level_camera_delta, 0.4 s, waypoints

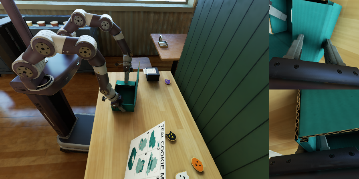R -55 742 567, 47 88 -3, 5 0 100, 14. L -44 683 806, -2 78 -62, 4 62 78, 52. Base. Camera 1545, 2 69 72, 100 -3 0

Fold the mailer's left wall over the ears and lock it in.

R500500500500500499499 L499504493514501496493 B500500500
